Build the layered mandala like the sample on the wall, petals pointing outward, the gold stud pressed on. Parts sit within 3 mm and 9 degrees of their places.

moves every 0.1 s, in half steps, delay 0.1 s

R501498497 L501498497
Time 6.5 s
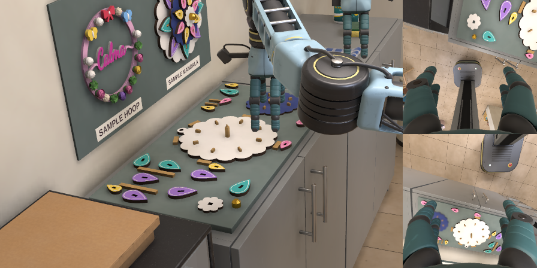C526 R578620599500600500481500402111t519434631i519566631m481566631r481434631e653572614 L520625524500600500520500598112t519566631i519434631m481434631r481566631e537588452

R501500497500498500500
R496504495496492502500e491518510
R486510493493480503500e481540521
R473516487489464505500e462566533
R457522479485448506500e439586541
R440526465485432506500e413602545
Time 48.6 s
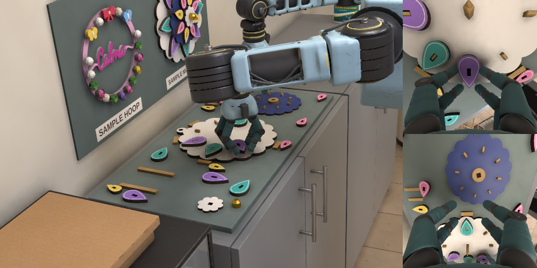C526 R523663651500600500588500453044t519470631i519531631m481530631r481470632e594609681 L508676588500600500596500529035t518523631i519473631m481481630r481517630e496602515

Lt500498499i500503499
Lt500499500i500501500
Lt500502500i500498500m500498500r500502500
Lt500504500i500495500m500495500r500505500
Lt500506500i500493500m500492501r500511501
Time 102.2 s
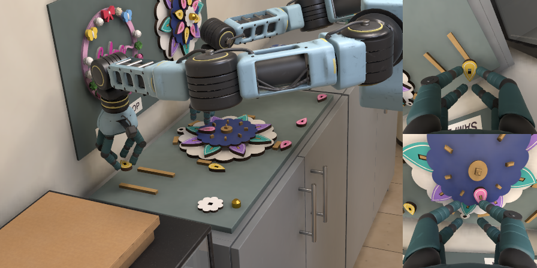C526 R485667624475596507470500405029t518477630i519523631m481522631r481478631e566616659 L444662566495599511408500461020t518518631i519481631m481489630r481511630e496597502

R509498594512514502500 L650494624500578500500
R509498594513516501500 L652498625499580498500
R509498594513516501500 L654500624499580498500
R506498593513516501500 L653500622499580498500
R507498595512516502500 L653500620501578497500
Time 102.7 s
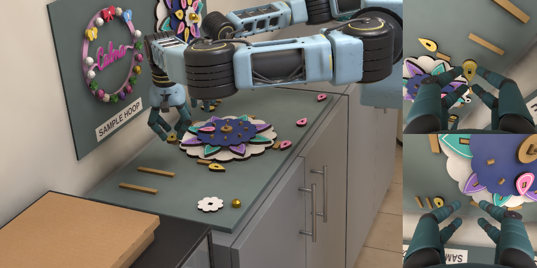C526 R486666643475595518460507409029t518477631i519523631m481523631r481477631e571614665 L473661591501599512401499514020t518518631i519481631m481489630r481511630e495597514

R506498593511516500500 L650502619501578497500
R508502592511514500500 L648506616502578499500e520504615
R507512588511514500500 L641520608502574499500
R507522579511514500500 L625536597502568499500
R505524559509510501500 L596540573502550499500
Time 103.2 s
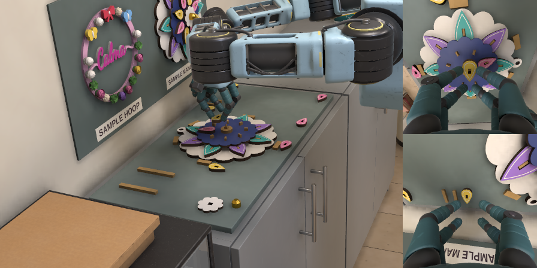C526 R487668662478594527451514414029t518477631i519523631m481523631r481477631e574614668 L502663615507599509423500563020t518518631i519481631m481489630r481511630e499598536

R505520537506506500500 L563534547502534499500
R503512516504504500500 L533522523
R502506506
hold
hold
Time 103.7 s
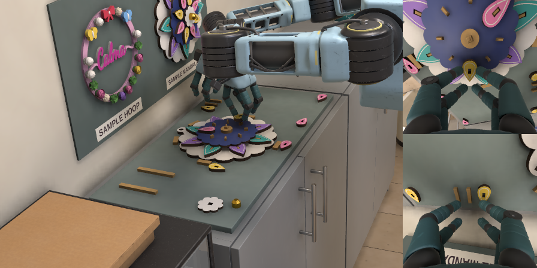C526 R488671669479593532447517417029t518477631i519523631m481523631r481477631e574615668 L513669624509599508436500577020t518518631i519481631m481489630r481511630e503601544

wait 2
R501498497
R500498496
R500498494 L500500496
hold
R500498496 L500500496
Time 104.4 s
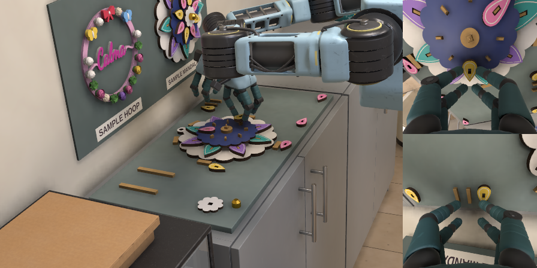C526 R488671669479593532447517417029t518477631i519523631m481523631r481477631e574615668 L513669623509599508436500577020t518518631i519481631m481489630r481511630e502601543

hold
hold
R503500497 L501500497500502500500
R503504497 L499502498
R503508497 L499508498
R503514497 L501512497
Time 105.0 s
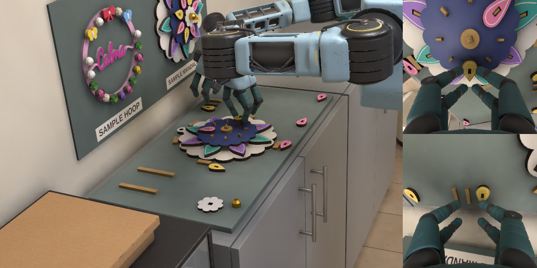C526 R488672668479592532447517417029t518477631i519523631m481523631r481477631e574615668 L513670623510599508437500578020t518518631i519481631m481489630r481511630e502602543

R503518497 L501514497
R501518497e496500495 L501514497
R502514499 L501512497
R502508499 L501510497i500504499
Lt500499500i500501500
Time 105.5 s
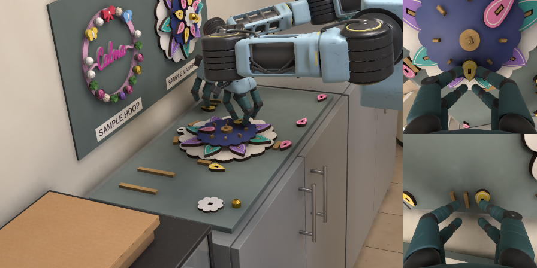C526 R488675668479592532447517417029t518477631i519523631m481523631r481477631e574615667 L513672623510599508437500578020t518518631i519481631m481489630r481511630e503603544

R501502497 Lt500501500i500499500m500499500r500501500
R501502497 Lt500503500i500497500m500496500r500504500
Lt500505500i500495500m500494500r500506500
hold
Ri500502501 Li500496500
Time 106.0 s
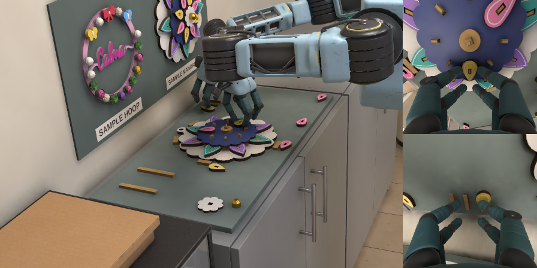C526 R488676668479593532447517417028t518477631i519522631m481523631r481477631e574615667 L513673623509599508437500578027t518521631i519479631m481485630r481515630e503603544

Li500497500
Ri500503501 Li500497500
R507500495 L501494497i500499500
R516500491 L501486497500502500500
R528500484i500504501 L499470492500506500500t500499500i500502500m500497500r500503500
R539500479 L496460480500514500500i500503500r500504501
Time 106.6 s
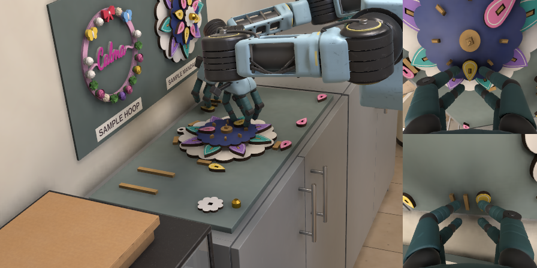C526 R489676667479592532447516417028t518477631i519522631m481523631r481477631e575616668 L512672623510599508437500578032t518523631i519475631m481483630r481517630e502602543

R544500475 L486460447499538503500i500503500m500497501
R546500474i500503500 L478470412498562505500t500499500m500498501
R544500475 L468482377497588508500
R544500475 L458492353496604510500m500499500r500501500
R544500475 L451500338496614510500
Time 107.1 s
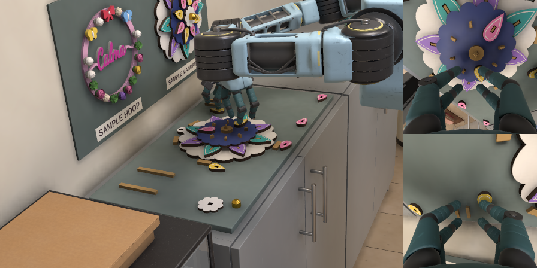C526 R497675663479592532447516417031t518477631i519524631m481523631r481477631e581616673 L508666609508600504470499595027t518522631i519478631m481479631r481520631e497598528

R542500476 L450508334498616512500
R535500481i500500501 L450526341499612509500
R525500487 L454542354499602509500
R515496494 L464548389499578507500
R507492497i500499500 L478540427500552504500
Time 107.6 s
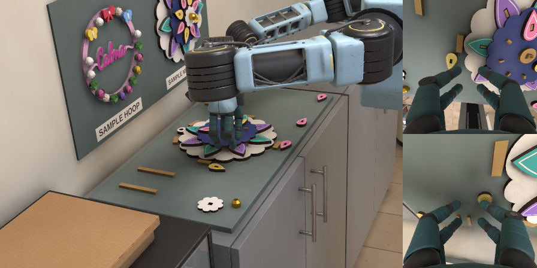C526 R504675659479592532447516417031t518477631i519525631m481523631r481477631e584617675 L499669580502600500538499592027t518522631i519478631m481479631r481521631e496598505

R504480498 L488524462499528503500
R500470500497498497500
R497470497491498493500i500499500
R491476495485496489500
R488486492479496485500 L502500499
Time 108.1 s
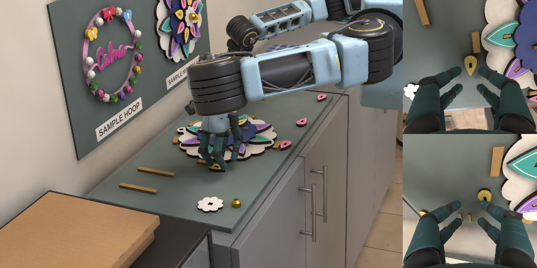C526 R504672659480593530448516416030t518477631i519524632m481523631r481477631e584616675 L496674570500600500559500581027t518521631i519478631m481479631r481521631e498599497

R484494494473496483500
R484502494471498482500
R484504492471498482500
R486512493473498483500
R486516493476498484500
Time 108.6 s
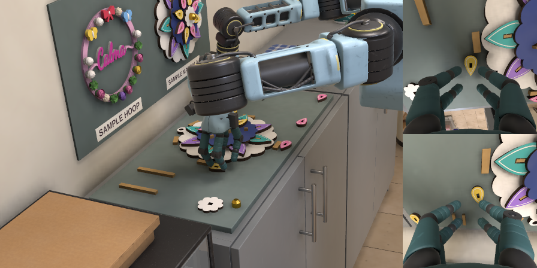C526 R501671657491599513451507413029t518477631i519523632m481523631r481477631e580615672 L496674570500600500559500581027t518521631i519478631m481479631r481521631e498599497

R491518493482498488500
R496516495488500492500
R499510498
R502504499497500499500
hold
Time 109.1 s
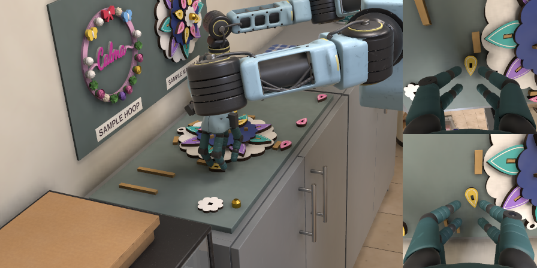C526 R499674656500600500452500412029t518477631i519523632m481523631r481477631e575616668 L496674570500600500559500581027t518521631i519478631m481479631r481521631e498599497

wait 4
R503500501 L503500501
hold
hold
hold
R502498506 L509496501500508500500t500502500i500498500m500498500r500502500
R503498516 L517494504501518497500
R505498543502498504500 L537490510500546494500r500502500e496494517
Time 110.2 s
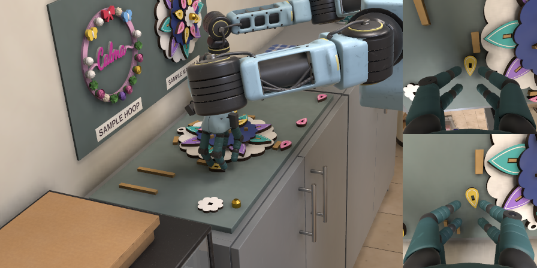C526 R499675657500600500452500412029t518477631i519523632m481523631r481477631e575616668 L496674571500600500560500580029t518522631i519478631m481478631r481522631e497599497

R507498569502496506500 L559488516499574487500e494490526
R511498593503494507500 L578488526496602484500
R512498606503494507500 L587490533493618483500
R513496614505494507500 L594494538489626485500
R512496616505494507500 L596496542487628486500
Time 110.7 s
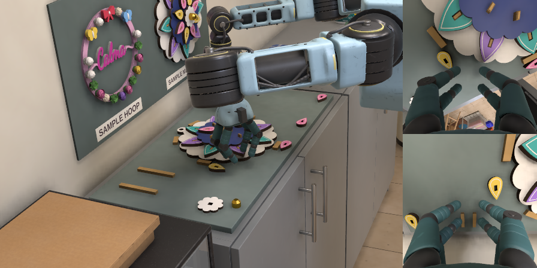C526 R500674673496600501455499411029t518477631i519523632m481523631r481477631e579615672 L509672575507600495595495532031t518523631i519476631m481477631r481523631e496598507

R512496616506494508500 L597496546486628487500
R511496615504494509500 L597496550483626490500
R512496610506496508500 L594496549482620493500
R511498599505496507500 L589496547483610496500
R509498574504496505500 L569498534488584498500
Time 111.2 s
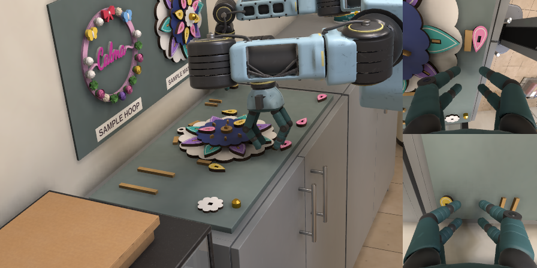C526 R502674696491600503459499409029t518477631i519523632m481523631r481477631e581613674 L528672585502597478585486448031t518523631i519476631m481477631r481523631e498599532

R507498547 L546498522493554499500
L524498510497528499500
R500496506
hold
hold
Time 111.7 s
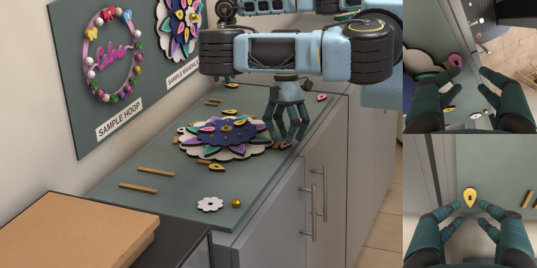C526 R502674705489599504460500408029t518477631i519523632m481523631r481477631e579612673 L536672589495596474564483425031t518523631i519476631m481477631r481523631e501599540

hold
L501500497
hold
R502498495 L500500496
R501498493 L500500496
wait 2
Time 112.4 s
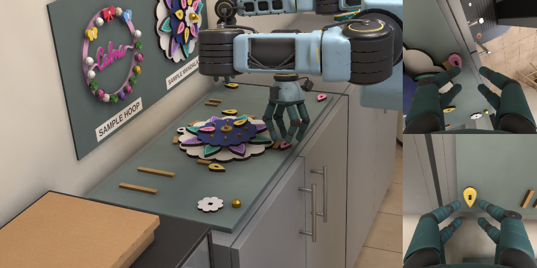C526 R502674704489599505460500408029t518477631i519523632m481523631r481477631e579612673 L536672589495596474564483425031t518523631i519476631m481477631r481523631e501599540

hold
L501504497e501496502
L500508496
L501516497
L501524497
L501524497
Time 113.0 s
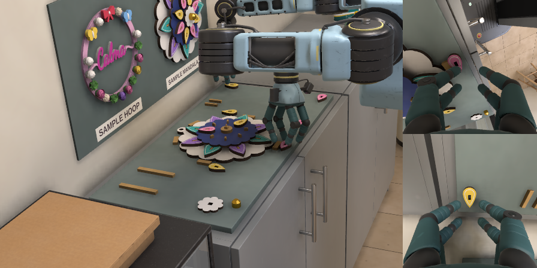C526 R502674704489599504460500408029t518477631i519523632m481523631r481477631e579612673 L536674589495596474564483425031t518523631i519476631m481477631r481523631e501599540

L500518496
L500510489
L499504481
L495504467
L488504455
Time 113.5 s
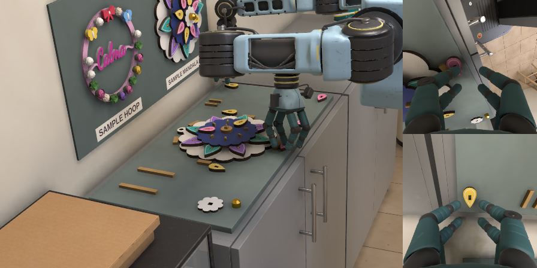C526 R502674704489599504460500408029t518477631i519523632m481523631r481477631e579612673 L535676587495597474564484425030t518523631i519477631m481477631r481523631e500600539

L484502451
L481502449
L478502453
L474502454
L470502459i500498501
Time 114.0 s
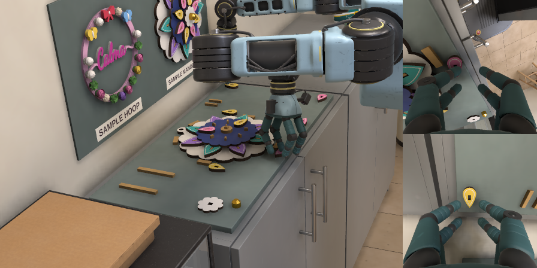C526 R502674704489599504460500408029t518477631i519523632m481523631r481477631e579612673 L532676579495597475564484425030t518523631i519478631m481477631r481523631e498599531

L468502461
L472502470i500497501
L480502478
L487498486
L494492492i500496502
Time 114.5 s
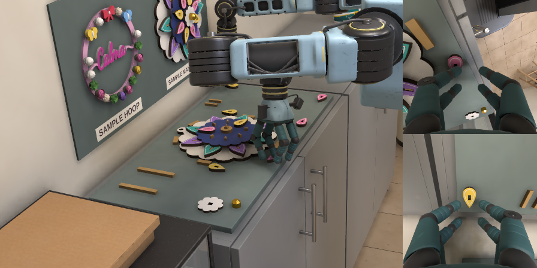C526 R502674704489599504460500408029t518477631i519523632m481523631r481477631e579612673 L527676573495597475564484425029t518523631i519478631m481477631r481523631e496598523

L497482497502494499500
L497474503511486500500i500497501
L494480511527468497500i500500499
L491496515540452498500i500502499
L491508515540452498500
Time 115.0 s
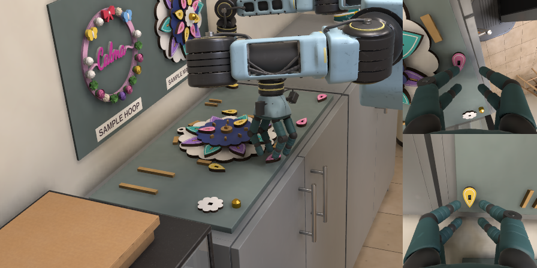C526 R502674704489599504460500408029t518477631i519523632m481523631r481477631e579612673 L525673575499599485574491433032t518523631i519475631m481477631r481523631e495597516

L494510511532460499500
L499508507520476500500
hold
R502498499
hold
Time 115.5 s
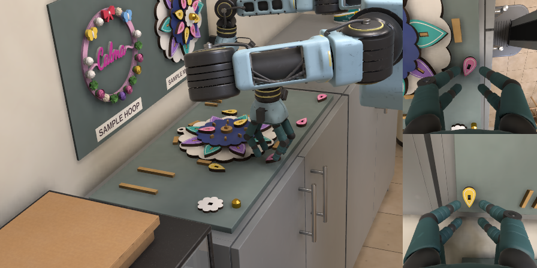C526 R502674704489599504460500408029t518477631i519523632m481523631r481477631e579612673 L525675577500600500585500447031t518523631i519476631m481477631r481523631e496599509

hold
hold
R503498497t500499500m500501500r500499500 L496490491500502500500t500499500i500501500r500499500
L490480480500506500500
R505498496 L475458456500516500500
R507498495501500502500 L460440430500524500500
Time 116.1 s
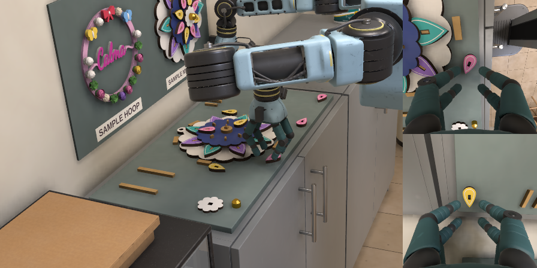C526 R502674704489599504460500408030t518476631i519523632m481523631r481476631e579612673 L523672574500600500583500444029t518523631i519477631m481477631r481523631e496597505

R508498494 L445442406500532500500
R510496494 L437454392500536500500
R511498495 L436474390500538500500
R508498494 L440486397500536500500
L456496421498528501500
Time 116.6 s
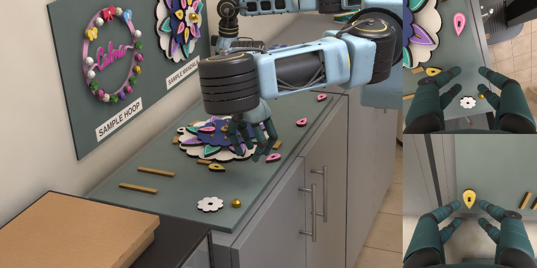C526 R503674704489599505460500408030t518476631i519523632m481523631r481476631e582612674 L512664556500600501569501428029t518523631i519477631m481477631r481522631e502594484

R506498498 L471498447498518501500
L487500473
R504500500
L498500496
hold
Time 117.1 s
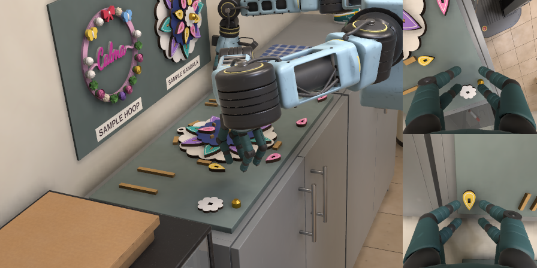C526 R504674703489599505460500408030t518476631i519523632m481523631r481476631e583612675 L507663548500600500562500421029t518523631i519477631m481477631r481522631e509594472

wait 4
L503498501
R503498501
hold
hold
hold
R503504497
R505510496
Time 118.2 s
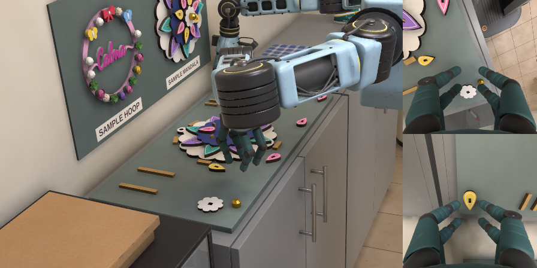C526 R504674704489599505460500408030t518476631i519523632m481523631r481476631e583612675 L507663548500600500562500421029t518523631i519477631m481477631r481522631e509594472

R505520496
R504526498
R504526498
R502520499t500506500i500494500m500495500r500506500
Rr500510500
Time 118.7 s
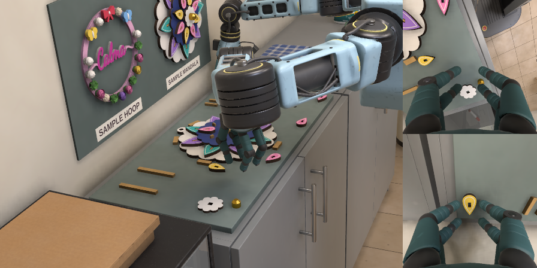C526 R504678703489599505460500408030t518476631i519523632m481523631r481476631e582614674 L507663548500600500562500421029t518523631i519477631m481477631r481522631e509594472

R503506497t500506500i500494500m500495500r500505500
Rt500506500i500493500m500495500r500505500
Rt500501499i500498499m500495500r500504500
Rt500503499i500496499m500499500r500501500
R503502501502498499500t500504498i500494498m500498499r500503499
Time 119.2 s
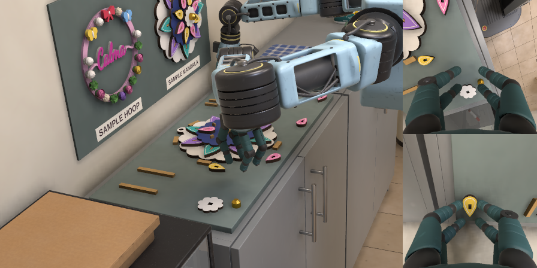C526 R504679703488599505460500408022t518481632i519519632m481516631r481485631e582614674 L507663548500600500562500421029t518523631i519477631m481477631r481522631e509594472

R503494501
R504482500
R504458498
R502438495500498500500
R501438478500486500500
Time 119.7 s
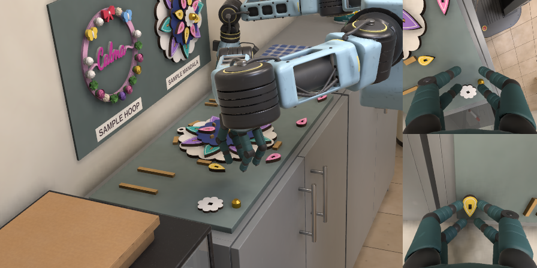C526 R504675703489599505461501408021t518482631i519519632m481515630r481487630e583612675 L507663548500600500562500421029t518523631i519477631m481477631r481522631e509594472

R499452451500468500500
R499472409500436500500
R498486371500410500500
R500496340499388498500
R504500323497378499500
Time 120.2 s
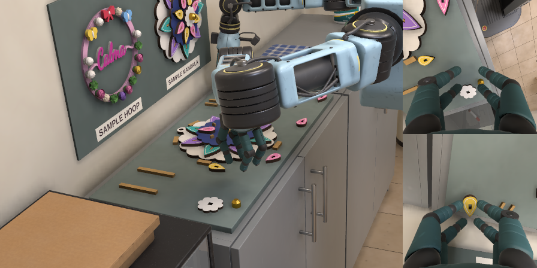C526 R504668688487599502496501400021t518482631i519519632m481515630r481487630e587611678 L507663548500600500562500421029t518523631i519477631m481477631r481522631e509594472

R506500318497372499500
R508500317497370499500
R510500318497368499500
R514500321499368498500
R514500323499368498500
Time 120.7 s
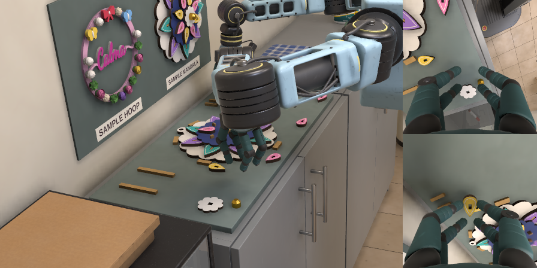C526 R505668652492599492576501434021t518482631i519519632m481515630r481487630e583614675 L507663548500600500562500421029t518523631i519477631m481477631r481522631e509594472

R518500325499370498500
R517500330497370499500
R518500336497372499500
R518502347497378499500
R517506365497390499500
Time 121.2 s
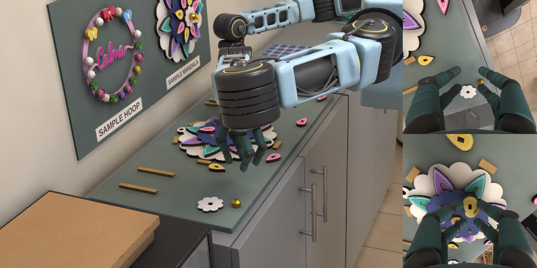C526 R508668617502599489598500520021t518482631i519519632m481515630r481487630e570615664 L507663548500600500562500421029t518523631i519477631m481477631r481522631e509594472

R513506401500416500500
R508504436498444501500
R506502467
R505500487498488501500
hold
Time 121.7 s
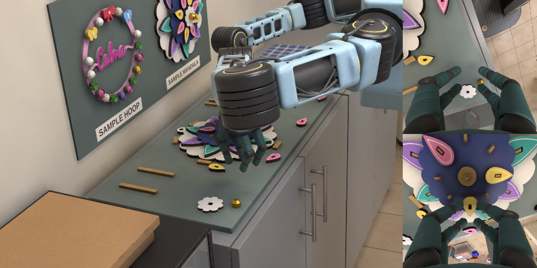C526 R510669601508599491578499563021t518482631i519519632m481515630r481487630e564615656 L507663548500600500562500421029t518523631i519477631m481477631r481522631e509594472

hold
hold
R500502500502500499500
R498504501501498497500
R498508501
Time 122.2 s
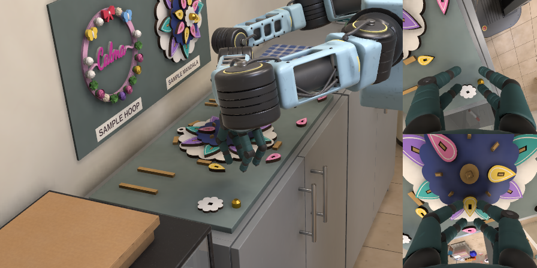C526 R510670600508599491577499564021t518482631i519519632m481515630r481487630e563615655 L507663548500600500562500421029t518523631i519477631m481477631r481522631e509594472

R501510502501498497500
R503512501
R503514501
R503512501
R503510501t500502500i500495499
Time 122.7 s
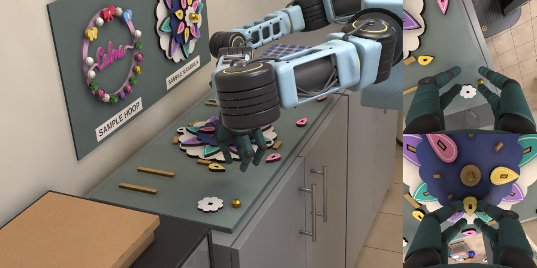C526 R510672600510599492576498565021t518482631i519519632m481515630r481487630e563616654 L507663548500600500562500421029t518523631i519477631m481477631r481522631e509594472

Rt500501500i500498500
Rt500499500i500501500m500501500r500499500
Rt500497500i500503500m500504500r500496500
Rt500495500i500504500m500505500r500495500
Rt500496500
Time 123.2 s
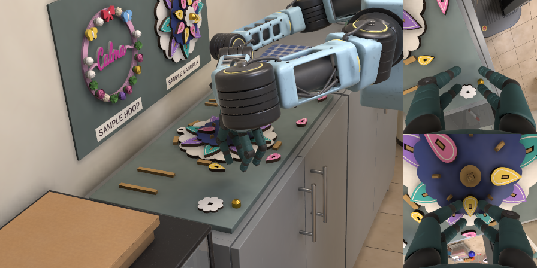C526 R510673600510599492576498565024t518481631i519521632m481516630r481485630e563616654 L507663548500600500562500421029t518523631i519477631m481477631r481522631e509594472

Rt500496500i500503500
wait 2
R503494501t500498500i500502499 L503498503
R501486502 L506498508
R500472504500506500500t500500501i500500499m500501500r500497500 L511498517e487490521
R499460509500514500500t500500501m500501501 L516498528
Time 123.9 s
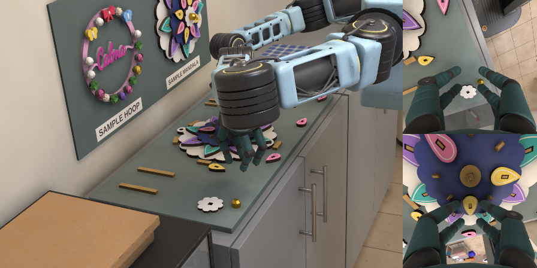C526 R510672600510599492576498565032t518476631i519525631m481520630r481482630e563616654 L507663548500600500562500421029t518523631i519477631m481477631r481522631e509594473

R496460526501540502500t500502500i500496499m500498500r500501500 L522498536
R492468542503568501500t500502500i500497500m500501501r500498501 L524498542
R486482560503596503500t500503499i500497500m500498500r500502500 L525500544
R481492573505614502500t500501500m500502501r500498501 L526500546
R479498580505624502500m500502500r500498500 L526498546
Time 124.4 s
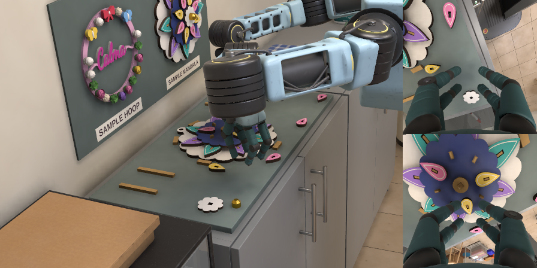C526 R508666606506599491593498537027t518478631i519522631m481520631r481480631e565613658 L511663555500600500562500421029t518523631i519477631m481477631r481522631e504593480

R477500585507628501500m500502500 L528498545
R479500589506628500500 L528498545
R479500594506630500500 L528500545
R480500597507630497500 L528500545
R481500599507630497500 L528500545
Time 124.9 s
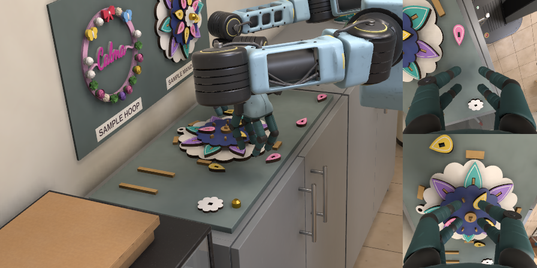C526 R502666625498600494582498443027t518478631i519521631m481521631r481478631e571614666 L516663565500600500562500421029t518523631i519477631m481477631r481522631e498592494

R484502602505630496500 L525504544
R487508603505628496500 L525514544e489500561
R492524599504622494500 L524538542
R495542591502610495500 L523558538
R498546568503584497500 L518560527
